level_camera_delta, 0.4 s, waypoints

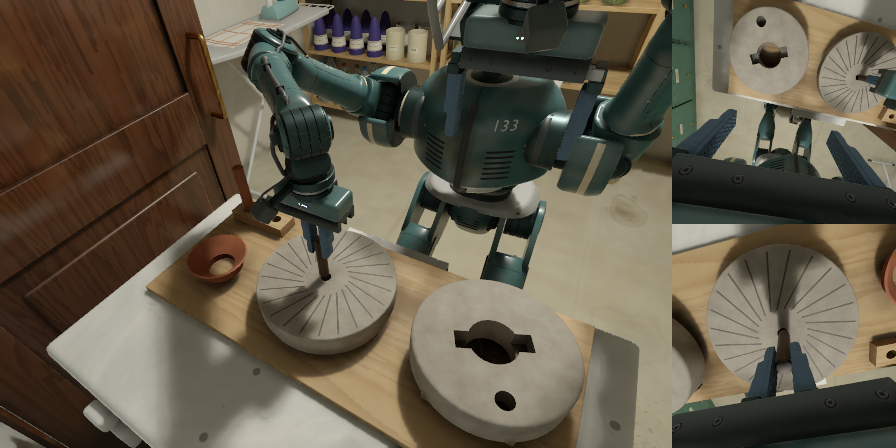R -62 442 432, -1 100 0, -85 -1 52, 17. L 171 224 377, 0 100 0, -85 0 53, 110. Base. Camera 588, -5 67 74, 100 8 0

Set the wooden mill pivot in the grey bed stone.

R501526499500500500483 L500500500 B500500500
